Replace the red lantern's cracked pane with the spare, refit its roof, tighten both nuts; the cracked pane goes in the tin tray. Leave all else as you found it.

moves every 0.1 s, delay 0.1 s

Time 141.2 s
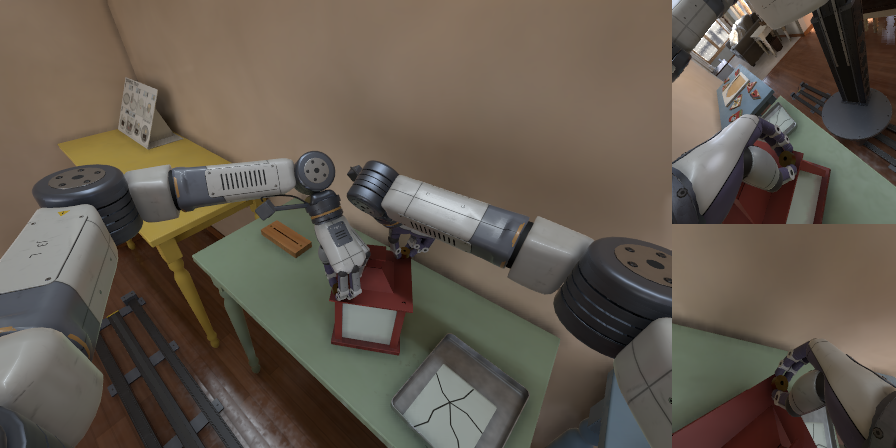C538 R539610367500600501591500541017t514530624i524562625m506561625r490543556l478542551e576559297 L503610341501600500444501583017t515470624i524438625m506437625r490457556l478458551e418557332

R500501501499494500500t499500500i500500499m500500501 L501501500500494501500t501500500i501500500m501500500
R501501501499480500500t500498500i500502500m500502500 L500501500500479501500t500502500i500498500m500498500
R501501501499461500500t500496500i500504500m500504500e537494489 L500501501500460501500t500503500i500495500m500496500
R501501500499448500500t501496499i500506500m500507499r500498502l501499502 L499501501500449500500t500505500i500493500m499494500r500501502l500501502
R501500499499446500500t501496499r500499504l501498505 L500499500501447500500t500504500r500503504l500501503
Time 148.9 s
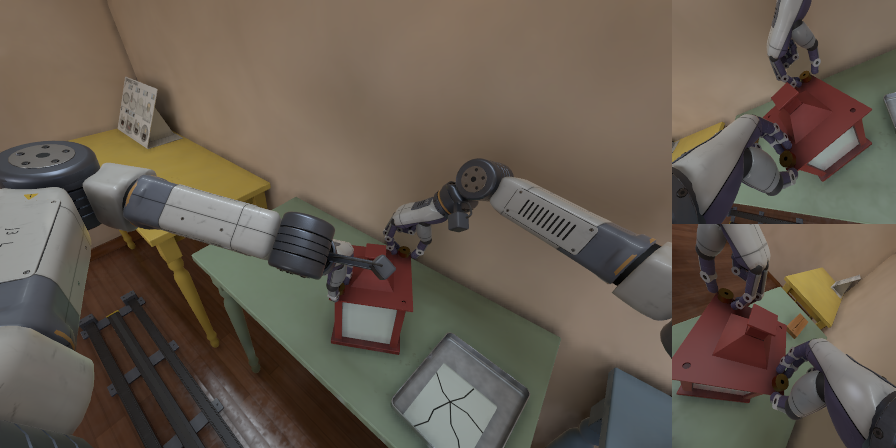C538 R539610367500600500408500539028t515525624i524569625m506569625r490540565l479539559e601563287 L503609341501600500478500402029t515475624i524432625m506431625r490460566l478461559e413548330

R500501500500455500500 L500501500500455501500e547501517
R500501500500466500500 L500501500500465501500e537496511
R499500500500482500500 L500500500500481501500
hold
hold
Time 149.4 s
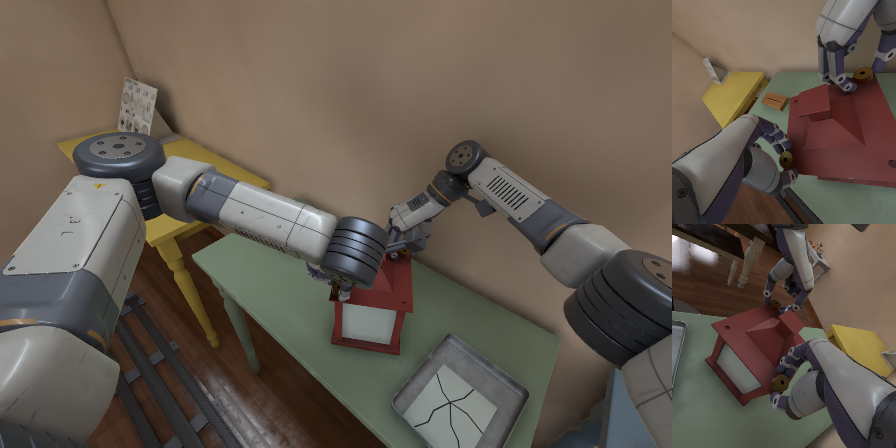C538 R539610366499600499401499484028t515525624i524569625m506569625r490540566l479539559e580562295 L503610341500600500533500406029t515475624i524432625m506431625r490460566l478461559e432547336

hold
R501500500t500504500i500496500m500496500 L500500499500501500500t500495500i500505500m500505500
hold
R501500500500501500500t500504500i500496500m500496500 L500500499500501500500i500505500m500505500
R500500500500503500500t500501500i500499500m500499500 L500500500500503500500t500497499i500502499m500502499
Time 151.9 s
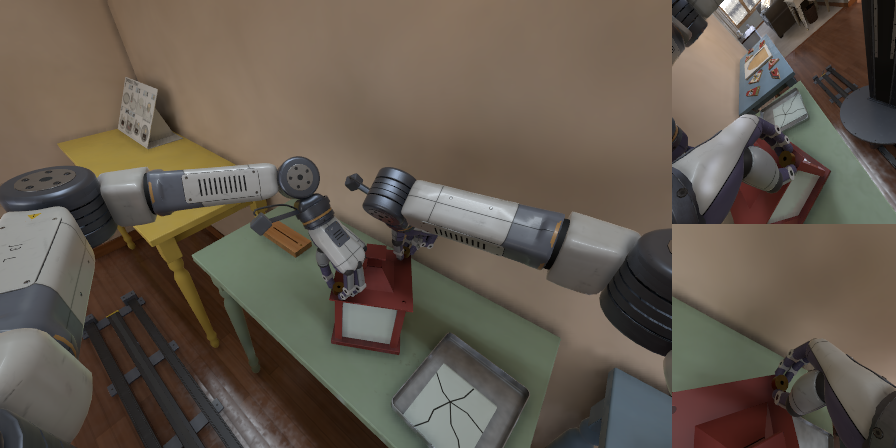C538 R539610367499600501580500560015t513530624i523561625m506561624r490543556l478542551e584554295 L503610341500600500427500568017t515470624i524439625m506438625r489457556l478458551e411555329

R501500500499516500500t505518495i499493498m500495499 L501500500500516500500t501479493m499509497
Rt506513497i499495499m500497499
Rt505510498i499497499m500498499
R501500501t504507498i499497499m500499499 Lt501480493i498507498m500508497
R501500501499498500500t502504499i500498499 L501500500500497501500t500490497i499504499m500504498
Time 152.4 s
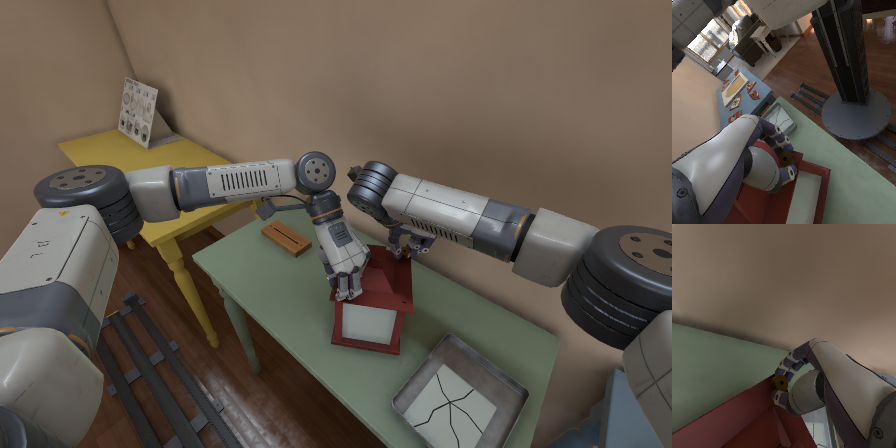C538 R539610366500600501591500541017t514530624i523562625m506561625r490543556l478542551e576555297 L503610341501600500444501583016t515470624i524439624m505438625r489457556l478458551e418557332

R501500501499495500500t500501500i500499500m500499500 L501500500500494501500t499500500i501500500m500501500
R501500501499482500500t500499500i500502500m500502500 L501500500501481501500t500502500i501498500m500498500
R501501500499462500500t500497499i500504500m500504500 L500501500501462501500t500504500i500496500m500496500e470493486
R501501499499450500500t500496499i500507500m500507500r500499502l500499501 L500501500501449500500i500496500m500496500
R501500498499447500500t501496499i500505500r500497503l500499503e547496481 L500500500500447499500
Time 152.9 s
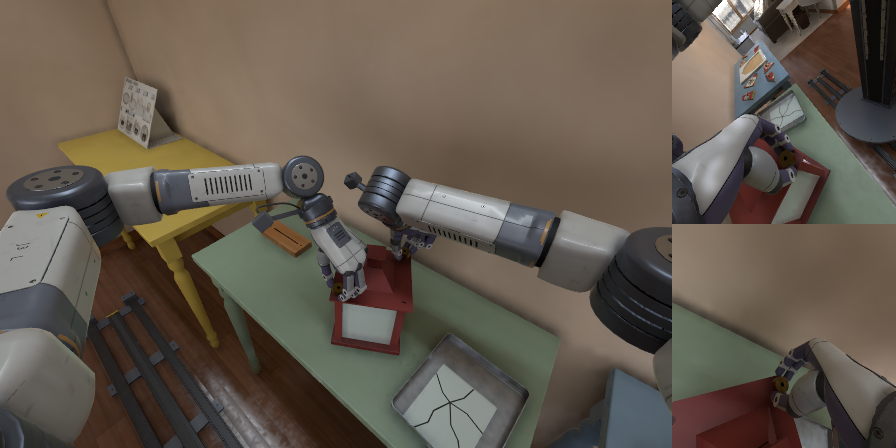C538 R539610367500600500572500570023t514526624i523565625m506564625r490543556l478542551e582554295 L503610340499600500419499559023t515473624i524436625m506435625r489457556l478458551e413556330

R500500499500449500500t501498500r500498506l500499503 L500499500500449499500i500498500e471486481
R500500500500453501500r500499504l501498506 L500499500500454499500m500498500r500501502l500501501
R501501500500457501500t501501500r500500503 L500499499500457499500i499498500r500502506l501502505
R501501500499459501500t500501500r500500502l500500503e524505486 L500500499500459500500t500501500m501498500r500502504l500502504e495489495
R500501500499459500500r500500502l500500502e517500489 L500500500500460500500i499498500r500501507l501502504
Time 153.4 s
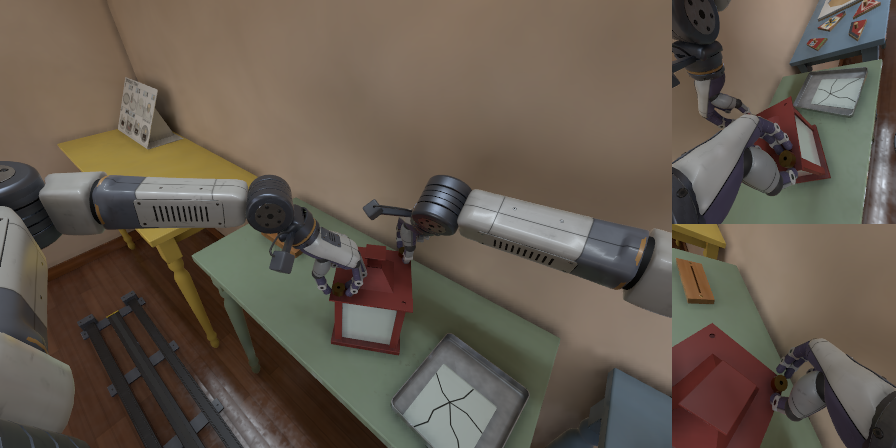C538 R539610366500600500499500600030t515524624i523569625m506569625r490540562l479539557e601554287 L503610340500600500402500481027t515475624i524433625m506432625r490458559l478460554e400550322

R500500500500461500500r500500502 L500500500500461500500r500501505l501501504
R500500500500461501500r500500502 L500500500500460500500r500501505l501500504
R501500501500460501500r500500502l501500501 L501499501500459500500r500500502e518499513
R501500501500458500500r500500502 L501500502500458500500r500500501
R500501500500456500500 L501500502501456500500
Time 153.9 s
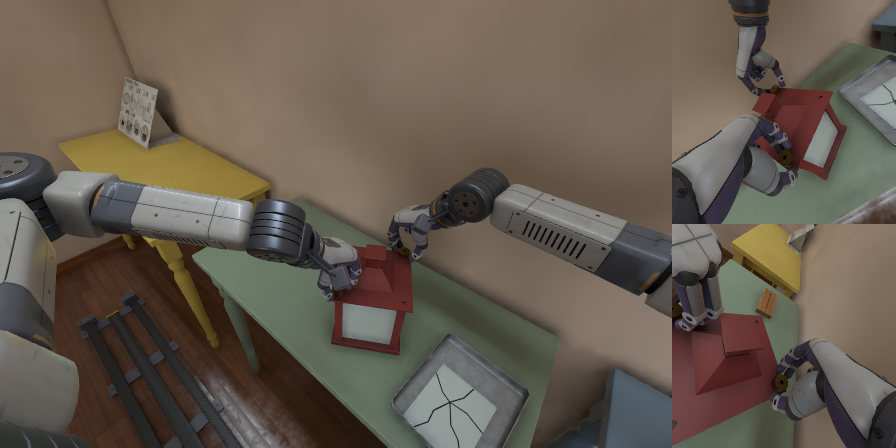C538 R540610367500600500436500577029t515524624i523569625m506569625r490540565l479539559e606557284 L503610340500600500436499424029t515475624i523431625m507431625r490460566l479461559e403548324

R500500500500454500500 L500500501500454500500e542497522
R500500500500453500500 L500500500500453500500
R500500500500453500500 L500500500500453500500
R499501500500455500500 L500501500500455501500e547501517
R499501500500463500500 L500501500500463501500e539495512
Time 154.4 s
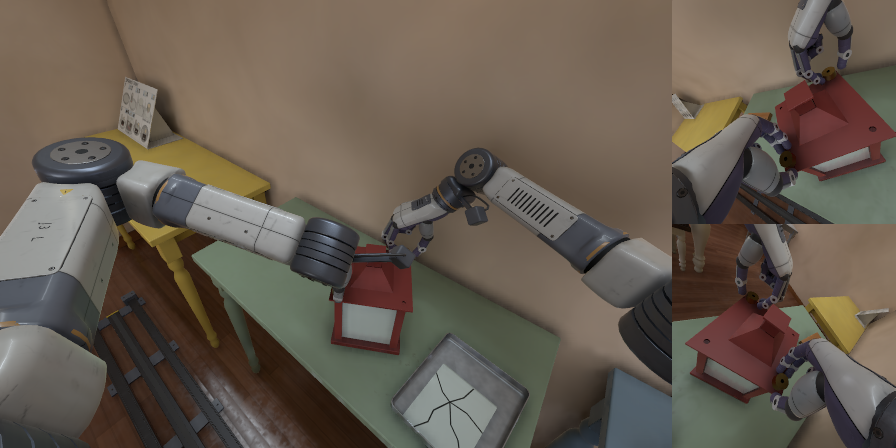C538 R540610366500600500401500510029t515524624i523569625m506569625r490540566l479539559e593564290 L503610341501600500507500400029t515475624i523431625m507431625r490460566l479461559e422548334

R499499500500479500500 L500500500500479501500
hold
hold
R501500500
hold
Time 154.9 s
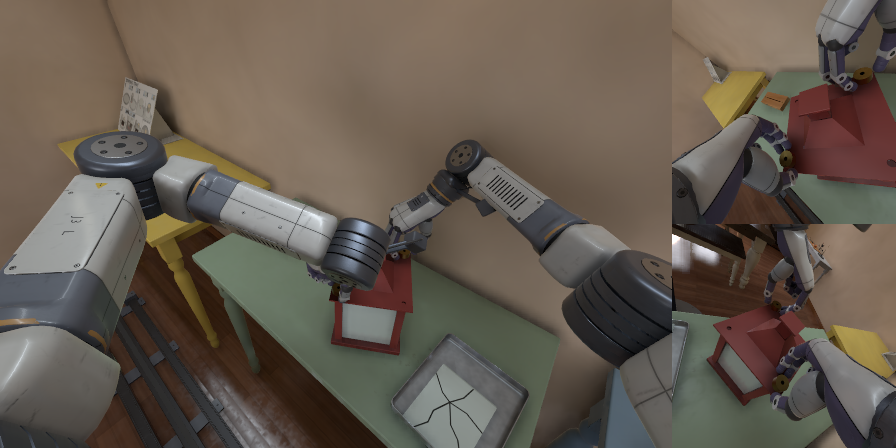C538 R539610366500600500401500484029t515524624i523569625m506569625r490540566l479539559e580563296 L503610341500600501533501406029t515475624i523431625m507431625r490460566l479461559e432547337

hold
Rt500504500i500495500m501496500 Lt500496500i500503500m500505500
L500500500500501500500
R500500500500501500500i500495500m500496500 Lm500505500
R500500501500503500500t500503500i500497500m500496500 L500501500500503500500t500497500i500503500m500503500
R500500501500511500500 L500501500500510500500t500499500
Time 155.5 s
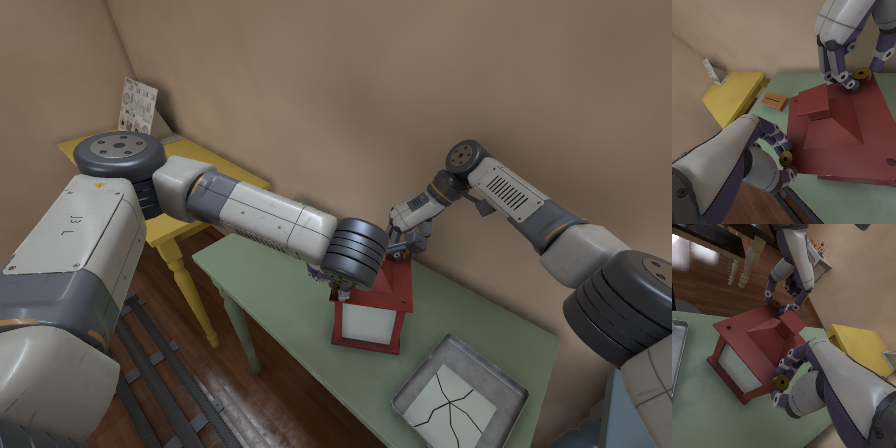C538 R539610366500600500401500485021t515528624i524564625m506565625r490540566l479539559e580563296 L503610341500600500532500405022t515472624i523434625m507436625r490460566l479461559e432547337

R500500500500521500500t500500501i500499500m499500500 L500500500499521500500t500501500i500503500
R501501500501536500500t502515496i499492497m499493497r500500499l500500499 L500500500499536500500t501493498m500504498e465496488
R501501500501547500500t504531488i498483494m499485493r500500497l500500497 L500500500500547500500t502480494i499507498m499509496r500500497l500500498
R501500500501551500500t505535483i497480492m500483492e544493478 L500500499500550500500t502479494m499510496l501500497
R500500500500548501500t504529487i497482494m500487494r500500497 L500499500500548499500t501477492i499509497m499511495
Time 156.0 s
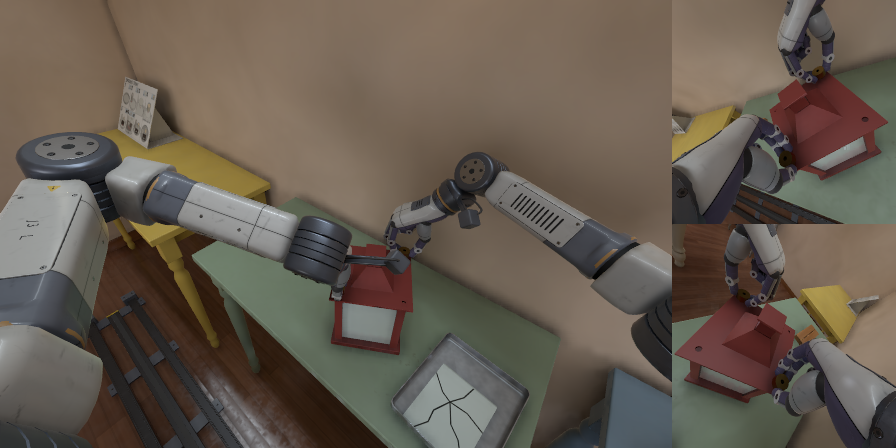C538 R539610367501600500407501537015t515532624i525562625m506561624r490540564l479539558e596565289 L503610341499600500479499402017t516469624i523437625m506438625r490460565l479461558e419546333

R500500501500545501500t503527489r500500497l501501498 L500499501500546499500t501476491i499510496m500513494r500500497l501499498e462500478
R500500500500544501500t503522492i496486496m499489496l501501498 L500500501500544499500t501477491l501500498
R500500500500544500500t502516495i496490497m499493498r500500497l501501498e504485498 L500500500500543500500t502473490i498513496m500515494r500500497l500500498e480492485
R500500501500542500500t502510497i497493498m500496499r500501497l500500498 L500500500500542500500t502472488m499516493r500500497l500500498
R500500501500541500500t502506498i498494498m500497499l500500498 L501500500500540499500t501473489l500500498
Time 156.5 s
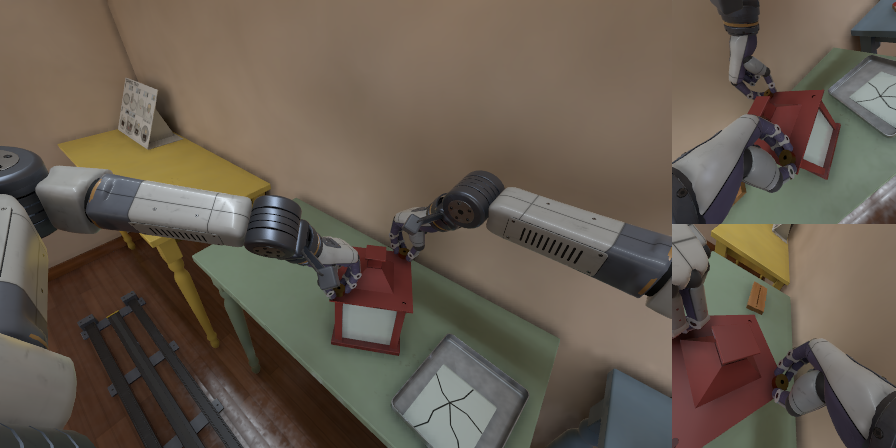C538 R539610366500600500459501591015t514532624i524562626m506561625r490540560l479540555e606557284 L503610341499600500417499444015t516468624i524437625m506438625r490460561l479460555e402546323

R501500501501539500500t502505499i499495499m500498500r500501497l500500498 L501500500500539499500t500477491i498510496m500513495r500499497l500499498
R501500501501540500500t501504499i499496499m500499500l500501498 L501500500500539499500t500483494i499507497m501509496l500499498
R501500501500539500500t501505499i499495499r500501499l500501499e478494514 L501500500500539500500t499487496i499505498m501507497r500499498e505514506
R500500501500541500500t501505499 L501500500500541500500t498491497i499503499m501505498r500499498l500499499e510528510
R500500501500546500500t501504499i499496499m500500499r500501501l500500501 L500500500500547500500t498493498m501504498l500499499
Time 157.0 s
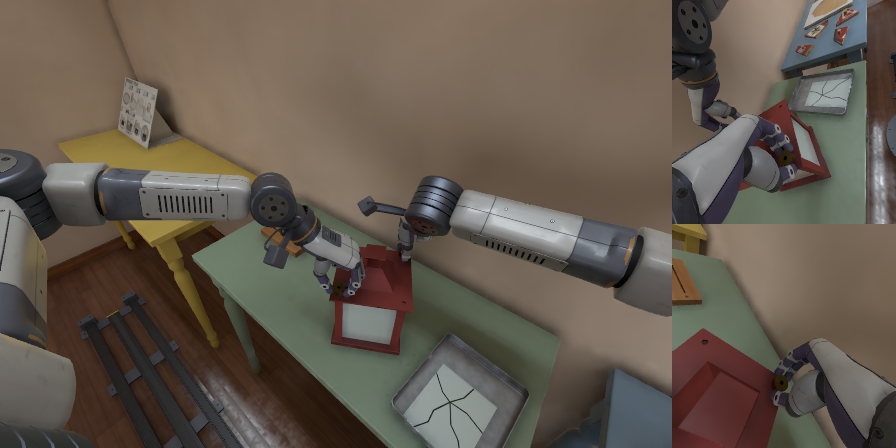C538 R539610367500600500525500597017t515529624i524562626m506561625r490541557l478541552e599554288 L503610341499600500400499507016t516469624i524438624m506438625r490459557l478459552e401547322

R500500500500552500500i499497499r500500502l500499502 L500500500500552500500t498494498i499502499r500499499
R501501500500555500500t501504499i499498499m500501500r500500502e451505519 L500500500500556500500t499491498i499504499m500507498r500498499
R500501500499551500500t501507499r500500502l501499502 L501500499500552500500t500487496i499506498m500510496
R500500499500533500500t502511497i499496498m500498499r499500500l501500500 L500500499500533500500t500483495i499508498m499511496
R500500499500513500500t503515496i499494498m500494498r499501498l500501499 L500500500500513500500t500481494i499508498
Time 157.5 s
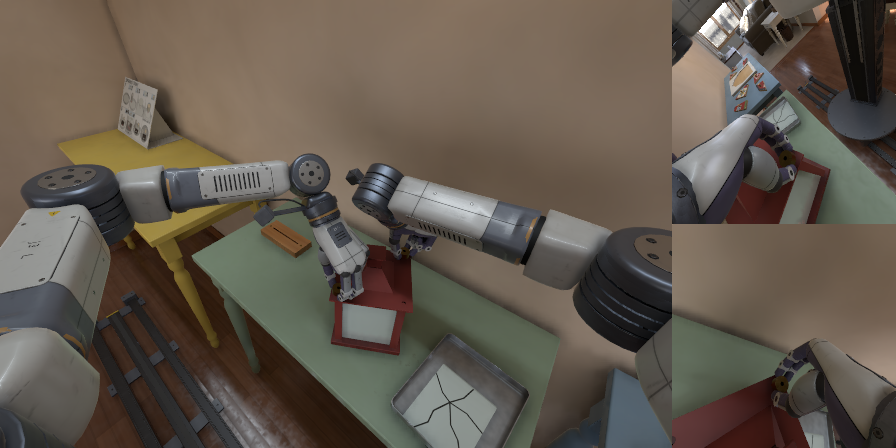C538 R539610367500600500589500546018t514529624i524561625m506562625r490542560l479540554e578555296 L503610341500600500440500580017t515470624i524438624m506438625r490457556l478458551e415556331

Ri499493498l500501498 Lt500483494i499506498
Rt503516495i499492497m500493497r500501498l500501498 Lt500485495m500509496
Rr500501498 Lt500487496i499505499m500508497
R500500500500498500500t501508498i499496499m500497499r500500499 L500500499500498500500t500494499i499502500m500504499
R501500500500494500500t500499500i500501500m500501500r500500501l500500501 L500500499500494500500t500501500i500500501m499500500
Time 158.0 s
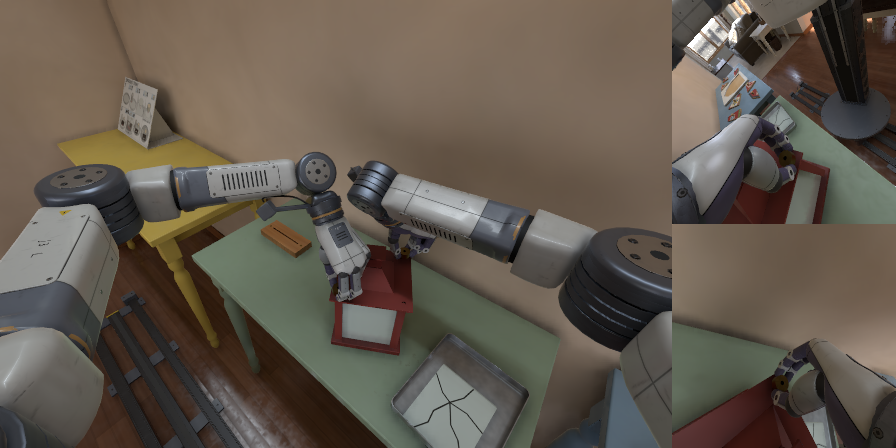C538 R539610366500600500591500541016t515530624i524561625m506561624r490543557l478542552e575556297 L503610341500600500444500583016t515469624i524438625m506438625r490457556l478458551e418557332

R501500500500479500500t500497500i500503500m500503500 L500500500500479500500t500502500i500498500m500498500
R501500501500460500500t500496500i500505500m500505500e537492489 L500500500500460500500t500504500i500495500m500495500e469494485
R500500500500449500500t499496500 L500500500500448500500
R500499499500447500500 L500499500500447500500e465487479
R500500499500449500500 L500499500500450499500m500497500r500502504l501502504e474483482
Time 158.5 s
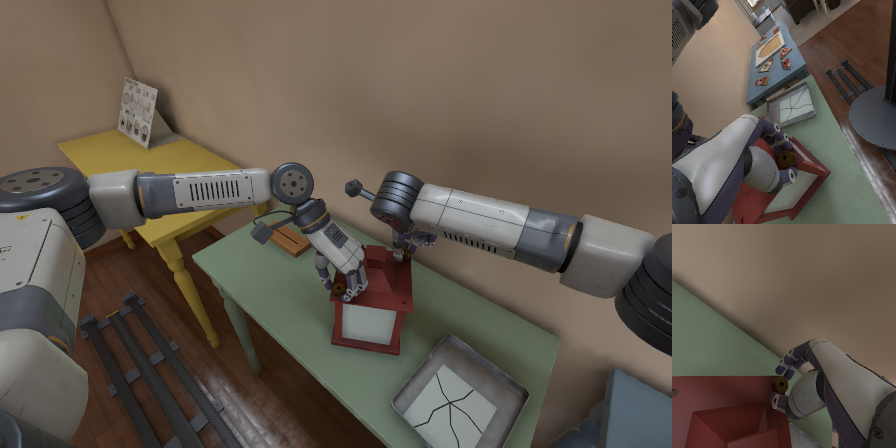C538 R540611367500600500557500582026t515525624i524566625m506566625r490543558l478541553e587554294 L503611341499600500409499541025t514474624i524433625m505434625r490457556l478458551e408555327

R500500500500453501500t500501500i500502500m500502500r500500502l501498503 L501499500500454499500t501501500i500499500m501498500l500501503
R500500500500457501500r500501503l500499503e528502484 L501499500500457499500r500502507l501502506
R499500500500459501500r500498506l500500503 L500500500500460500500i500499500
R500499500500460500500m500501501l501499504e516498490 L500500500500461500500t500501500r500500502l500500503
R500500500500461501500r500499502 L500500500500460500500r500500502l500500502
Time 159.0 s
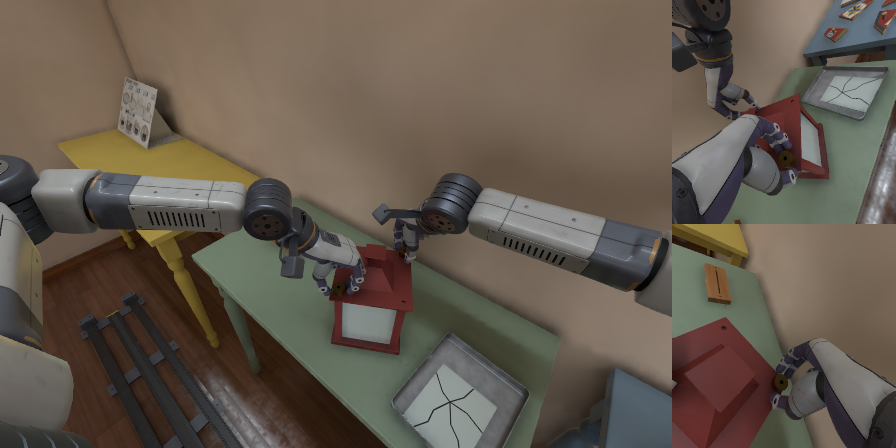C538 R539610366501600499483501599028t515525624i524568625m506568625r490542562l478541556e603554286 L503610341500600500405499467028t515475624i524432625m506431625r490459563l479461557e399548321

R500500501500461501500r500500502 L501500500500460500500r500500502l500500502
R500501501500460501500r500500502l500500501 L501500501500459500500e518500513
R500500501501459500500l500500501 L501499502501459500500r500500502
R500500500500456500500r500499501 L500500501501456500500
R500500500500453500500 L500500500500453500500r500501501e541497523
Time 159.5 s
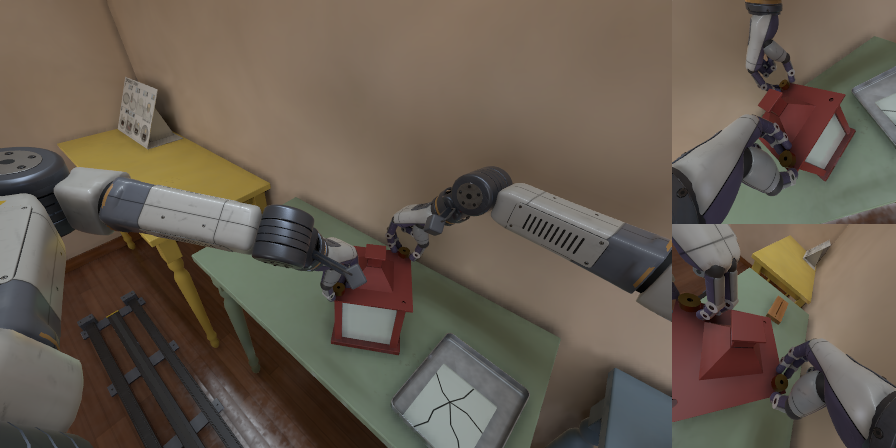C538 R539610367500600500425500566028t515525624i524568625m506569626r490541566l479539559e605560284 L503610341500600500448500415029t515475624i524432625m506431625r490459565l478461559e406548326

R500500500500452500500 L500500500500452500500
R500501500500453500500 L500500501500454500500
R500501500500455500500 L500501500500455500500e546500516
R499500500500465500500 L500501500500465501500e537494511
R499499499501481500500 L500500500499481501500
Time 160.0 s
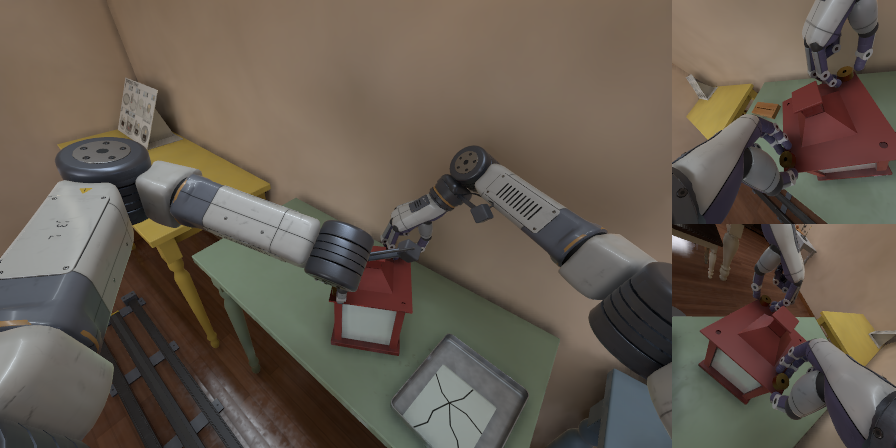C538 R539611367500600499400500494028t515525624i524568625m506569626r490540566l479539560e587564293 L503611341501600501523500403029t515475624i524432625m506431625r490460566l478461559e427549335

L500500499
hold
hold
R500500501500501500500t500505500i500495500m500494500 Lt500495500i500504500m500505500
R500500502 L500500500500501500500
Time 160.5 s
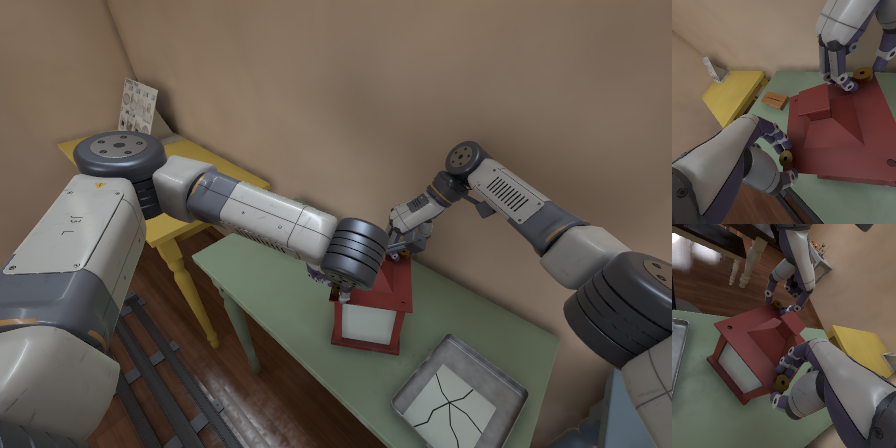C538 R539611366500600500401500484028t515525624i524568625m506568626r490540566l479539560e580563296 L503610341500600500533500406029t515475624i524432625m506431625r490460566l478461559e432547337

R500499501500502500500 Li500504500m500505500
R500499500500503500500t500504499i499498500m500497499 L501500500500503500500t500499500i500499500m500501500
R500500500500511500500t502518494i498491497m500491496r500501498l500500498 L500500500500511500500t501487496i499505498m500506497r500500499
R501500500500521500500t503526490i498488496m500488494r500500497l501500497 L500500500500521500500t503471489i498513496m499513494r500500497l500500498
R501500500500536500500t503523492m500489495 L500500500500535500500t505460480i497520493m499519490l501500497e465496489
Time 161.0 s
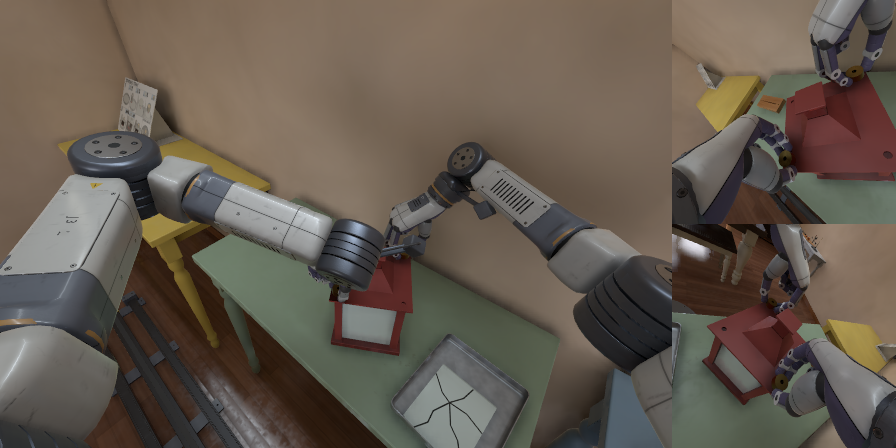C538 R539610367500600500400500494017t515531624i523563625m506562625r490540565l478539559e583564295 L503611340500600500523500403018t516470624i523437624m506437625r490460565l478461559e431547336

R500500500500547500500t503523492i498488496m499489495r500500497l501501497 L500500501500547500500t504461480i498518493r500500497
R500499500500550500500t503525491i498487496m499488495r500500497e544494476 L499499501501551500500t504461480i498518493m499519491r500500497l501499498
R500500500500548500500t503525490i498486495l500500498 L499499501501549499500t503464483i498517494m499518492r500500497l501499498
R500500500500546501500t503523491i498487496m500489495r500500497l500500498 L499500501500546499500t502469486i498514495m500516493r500500497l500500498e460500477
R500500500500544501500t503519493i498490497m500491496l500500498 L499500501500544500500t500474490i498512496m502512495r500500497l500500498
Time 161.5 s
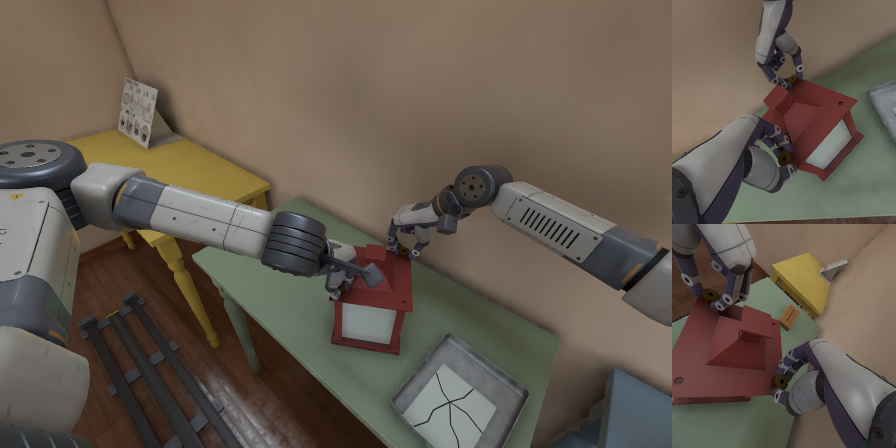C538 R540610367501600500424501565015t515532624i524563625m506562625r490540561l479540555e603563285 L503610340500600500449500414015t517468624i523438625m504439625r491460561l479460555e410547328

R500500500500543500500t502515496i498492498m500493498r500501497l500501498e504494499 L500500501500543500500t499481493i499508497m501509496l500500498e479492485
R500500501500542500500t502512496i499493498m499494498l500501498 L500500501500541500500t498489497i499504499m500505498r500499497l500499498
R500500501500540500500t502511497i499494498m499495498r500501498l500501498 L500500501499539499500t498492498i500502500m500504499l500499498
R500500501500538500500t502509497i499495498m499496498r500501498 L500500501499538499500t498493498m501503499
R500500501500538500500t502508498l500501499 L500500501500538499500t498493498i500502499r499499499l500499499
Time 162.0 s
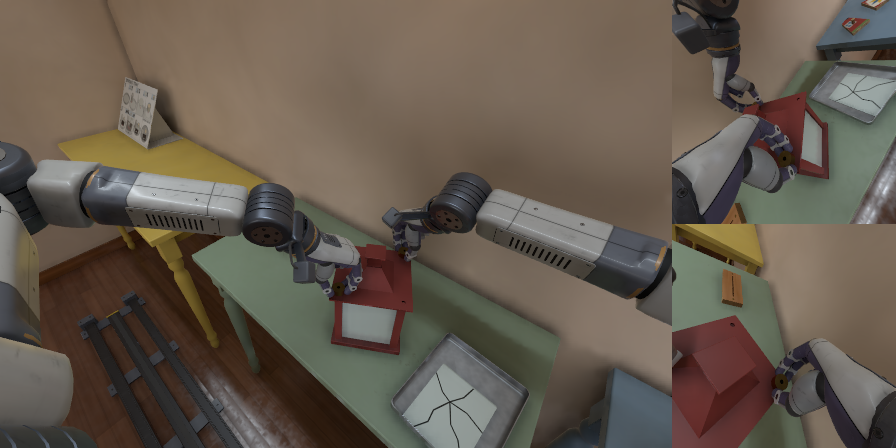C538 R539610366500600500484500599016t515531624i524563625m506562625r490541557l478541552e605558285 L503610340499600500406499467018t515470624i523438625m506437625r491459557l479459552e401544322

R500500502500539500500t501511497i499494498r499501499 L501500501501539499500r499498500e506515506
R500500501500541500500t502518495i499492498m500493498r499502500 L501500501500540500500t499490497i499503499m500505498e510528510
R500500501500546500500t503523492i499490497m500491496 L500501501500546500500t500484495i499506498m499508497r500498500
R500500502500552500500r500501500 L500501501500552500500t501477492i499509497m499511495
R501500502500556500500t503521493m500492497 L501500500500556500500t501476492i499510497m499512495
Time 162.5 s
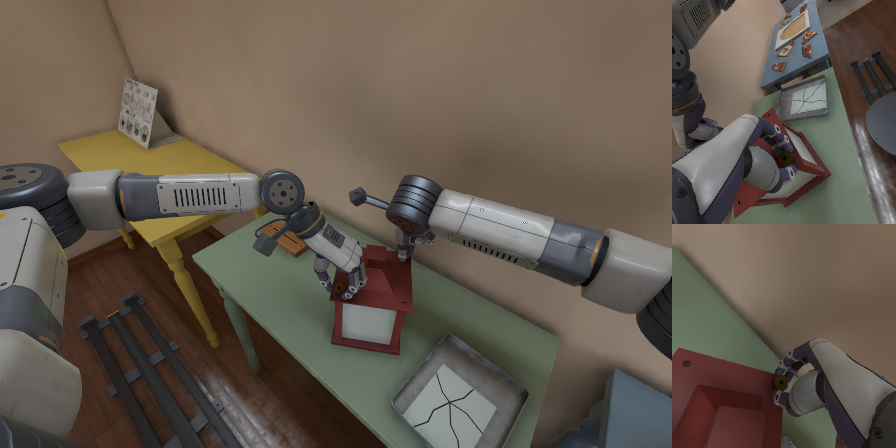C538 R539610366499600500552500585016t514531624i524562625m506561625r490543556l478542551e594558291 L503611341500600500407500536017t515470624i523438625m506437625r490457557l478458551e404553325

R501500501500553499500t504519494i498492498m500493498r500500499 L501500500499554500500t501475491i498511497
R500500501499535499500t504517495i499494498m500494498e464501510 L501500500499536500500
R501500501499516500500t505514496i499495499m500495498 Lt500477492i498509497r500500499
Rt504510497i499497499m500497498 L502500500501504501500t500481493i499508497m500510496
R501500501t504508498i499498499m500498499 Lt499483495i499506498m500508497
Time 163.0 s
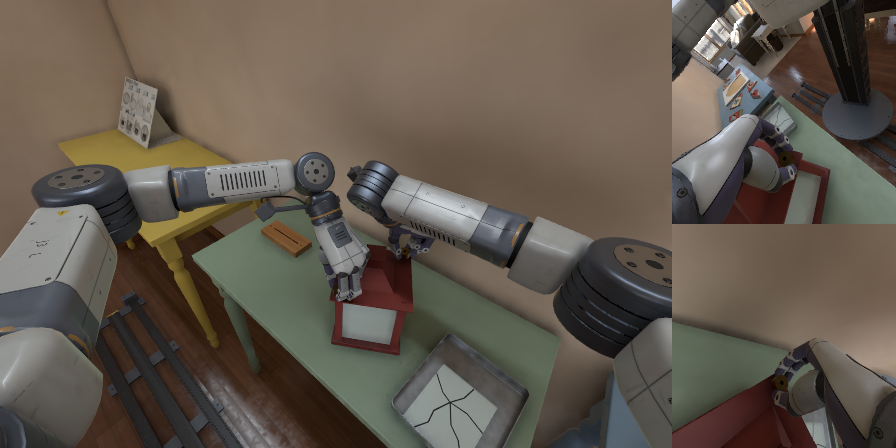C538 R539610366500600500591500541016t514530624i524562625m506561625r490543556l478542551e576559297 L503610341501600500443501582016t515469624i523439625m506438625r490457556l478458551e418557332

R501500501500500500500t503506499m500499500r500500501l501500501 Lt499486496i499504499m500506498
R501500501t503508498m500498499r500499502l501499501 L501500500t499488496i499503499m500505498
Rt504513497i500495499m500496498r500500501 Lt498489497
R501501501499498500500t502507499i500498500m500498499 L501500500500498501500t499494498i500502499m500503499
R501500501499494500500t499500500i500501500m500501500r500501499l500501499 L501500500500494501500t500499500i500501500m500501500
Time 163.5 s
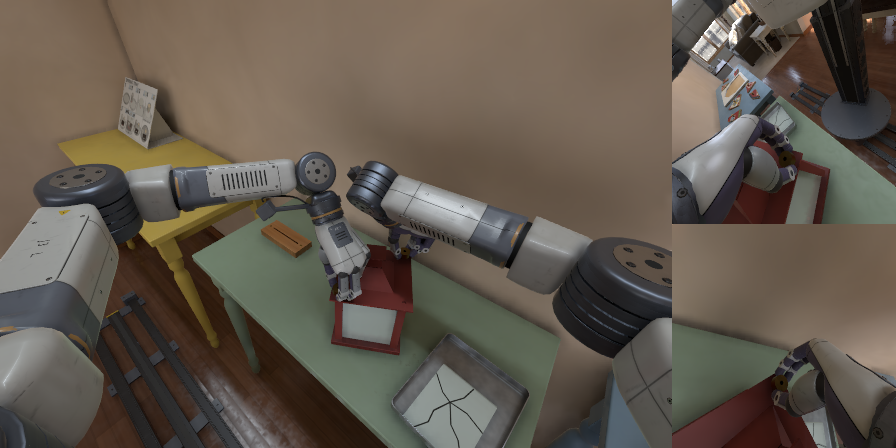C538 R539610366500600501591499541017t514530624i524562625m506561625r490542557l479541552e575559297 L503610341500600500444500583017t515470624i523438625m507438625r490457556l478458551e418557332

R501500502499481501500t500497500i500503500m500503500 L501501500500481500500t500502500i500498500m500498500e484496493
R501501502499462501500t500496500i500505500m500505500r500500499 L500501501501462500500t500503500i500495500m500496500
R501501500500450500500t500496499m500505500e547496484 L500500500501450500500t500504500i500494500m500494500r500501502l500501501
R501500498500446500500 L500499500500446500500i500493501m500494500r500503503l500500503
R500499499500449501500 L500499499500450500500i500496501m500497500r500502506l500501503e473483482
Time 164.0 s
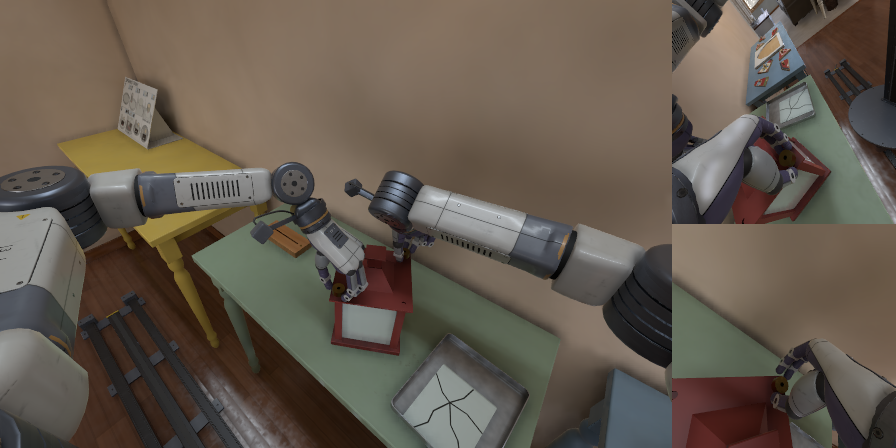C538 R539611367501600500558499581027t514525624i524567625m506567625r490543556l478542551e587559294 L503611341500600501409499542027t515474624i523433625m507433626r490458557l478459552e408555327

R500501499499454501500t501500500m500502500r500498502l500499501e533501483 L500500500500455499500i500499500r500501504l501502506
R500501500500458501500i500501500r500497504l501498505 L500500500500459499500r500500503
R500500500500460501500r500498506l500498504 L500500500500461500500r500500502l500500503
R500501500500460501500r500499505l501497504e517500489 L500501499500461500500r500500502l500500502
R500500501500461501500l501498503 L501499500500461500500r500500502
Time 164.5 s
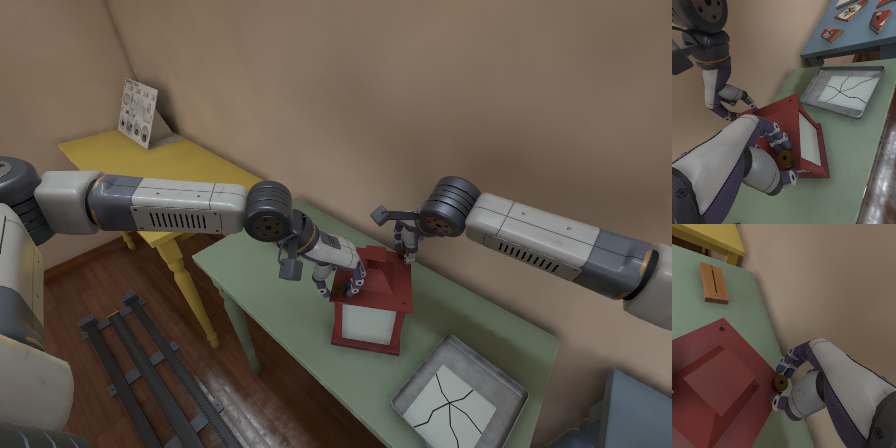C538 R539611366500600500486500599029t515524624i524568625m506569625r490540561l478540555e603559286 L503611341499600500405499470030t515476624i523431625m507431626r490459562l478460558e400548321

R501500501500461500500r500500502 L501500501500460500500r500500502e512498508
R501500500500460500500r500500502 L501499501500458499500r500500502l500500501
R500500500500458501500r500500502l500500501 L501499501500457499500r500500502
R500500500500455501500r500500502 L500499501500455500500e534498520
R500500500500453500500l500501501 L500500501500453500500
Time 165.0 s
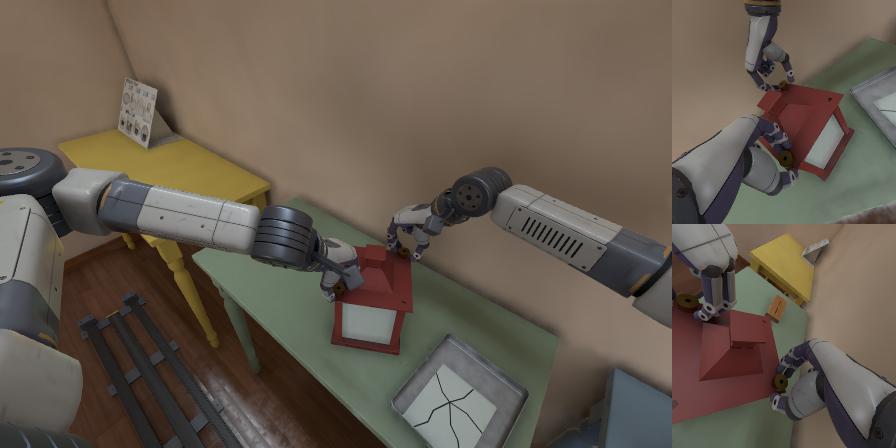C538 R539610367500600500426500568029t515524624i524569625m506569625r490540565l479538558e605562284 L503610340500600500447500416030t515476624i523431625m507431626r490460566l478460559e405548325

R500500500500452500500 L500501501500452500500
R499500500500453500500l500501501 L501501500500453500500e551499520
R499501501500455500500 L500500500500455501500
R499500500501463500500l500500501e451485521 L500500499500463501500e541495510
R500499500501479500500 L500500499499480501500
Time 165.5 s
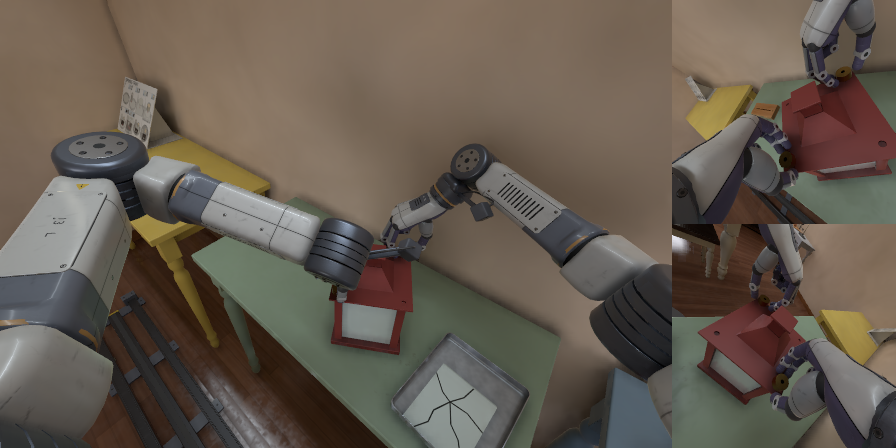C538 R539610367500600499400500495029t515524624i524569625m506569625r490540566l479539559e587565293 L503610341501600501522500402030t515476624i523431625m507431626r490460566l478460559e427547335

hold
L500500500
L500500500500500500500
hold
hold
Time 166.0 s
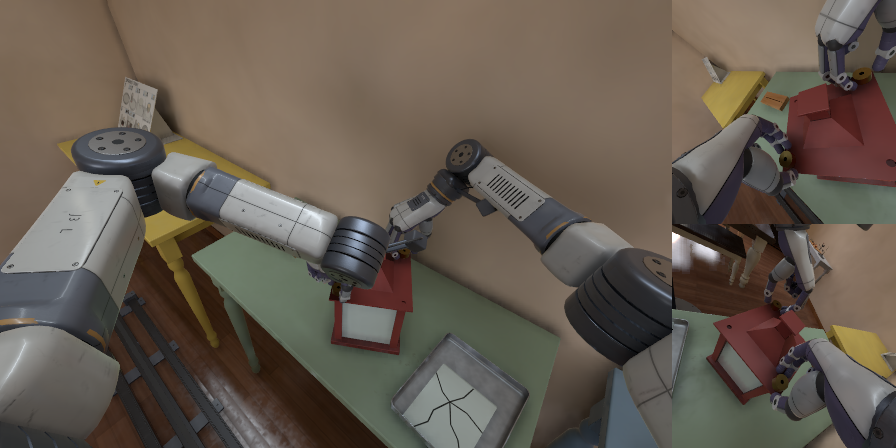C538 R539610367500600500401500484029t515524624i524569625m506569625r490540566l479539560e580562296 L503610341500600500533500405030t515476624i523431625m507431626r490460566l478460559e432546337

R500500500500501500500t500504500i500495500m500495500 Lt500495500i500504500m500505500
R500500499 L500501500500501500500m500506500
R500501499500501500500i500495500m500495500 Lt500495500
R500501500500503500500t500503501i500497500m500497500 L500501500500503500500t500496500i500504500m500503500
R500500501500511500500t500503501m500499500 L500500500500511500500t501488497i500504499m499506498r500500499l501500499
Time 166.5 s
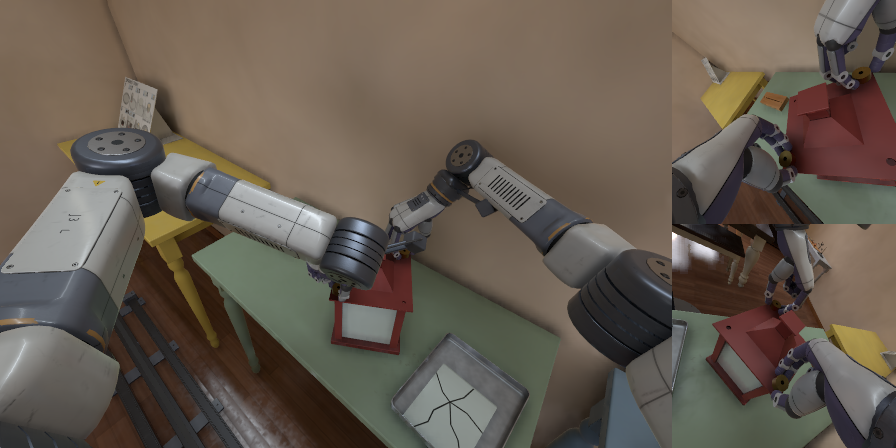C538 R539610366500600500401500485021t515528624i524564625m506564625r490540566l479539560e581562296 L503610341500600500532500405021t515472625i523435625m507436626r490460566l478460559e432546337

R500500501500521500500t500499500 L500500500500521500500t502475490i499511496m499512494r500500497l501500498
R501500500500533500500t502515495i498492498m500492497r500500499l500500499 L500500500500533500500t501480492i499507497m499509495l501500497e466496490
R501500500500543500500t503528488i497485494m499486493r500500497l501500497 L500500501500542500500t500483494i499506498m500507496r500500497
R501500500500547500500t503523491i498487495m499488495 L500499501500546500500t500481493i498507498m500508496r500500497l500500498
R500500500500547501500t502521492i498485495m500488495r500500497e533487482 L500499501500547500500t501475490i498510497m500511495l500500498
